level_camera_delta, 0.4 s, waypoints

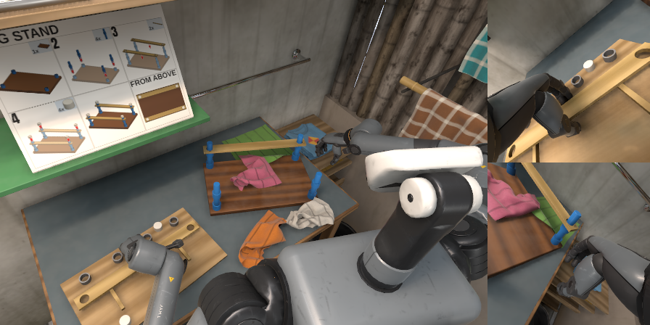R 379 854 891, 0 100 0, -63 0 78, 46, tips 17 16 123, 26 78 124, 6 78 124, -15 78 121. L -240 904 466, 0 100 1, 65 1 -76, 52, tips 16 -12 123, 27 -81 125, 6 -81 125, -16 -81 121. Base. Camera 1730, 5 71 70, 100 -7 0

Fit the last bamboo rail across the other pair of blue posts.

R501500500500499500499t500500500i500500500m500501500r500500500 L500500500500500499485t501492501i500508500m500509500r500508500 B500500500
